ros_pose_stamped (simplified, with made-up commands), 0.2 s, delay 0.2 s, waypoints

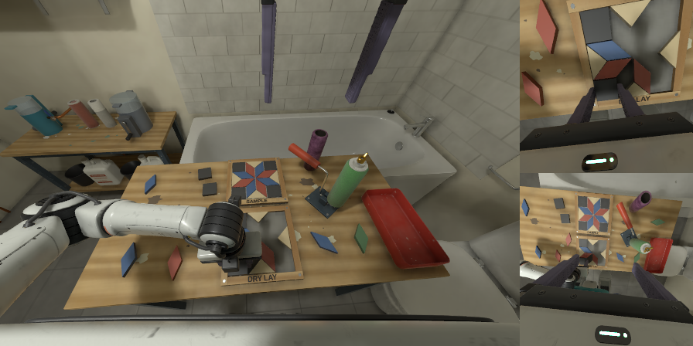R 432 -84 430, 0 0 -100, 0 -100 0, 128. L 265 62 31, 0 0 -100, 7 -100 0, 53. Base. Head 0 50. Camera 147 0 564, 64 0 -77, 0 -100 0
right_pose: {position: {x: 0.4323, y: -0.0839, z: 0.4296}, orientation: {x: 1.000, y: 0.000, z: 0.000, w: 0.000}}
right_gripper: {position: 0.1280}
left_pose: {position: {x: 0.2651, y: 0.0621, z: 0.0308}, orientation: {x: -0.999, y: -0.037, z: 0.001, w: 0.001}}
left_gripper: {position: 0.0527}
base: {forward: 0.0000, left: 0.0000, turn_left: 0.000}
head: {pan: -0.002, tilt: 0.872}

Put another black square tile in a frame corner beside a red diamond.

right_pose: {position: {x: 0.4329, y: -0.0837, z: 0.4302}, orientation: {x: 1.000, y: 0.000, z: 0.000, w: 0.000}}
left_pose: {position: {x: 0.2650, y: 0.0624, z: 0.0281}, orientation: {x: -0.999, y: -0.037, z: 0.001, w: 0.001}}
left_gripper: {position: 0.0587}
base: {forward: -0.0006, left: 0.0000, turn_left: 0.000}
head: {pan: -0.001, tilt: 0.870}
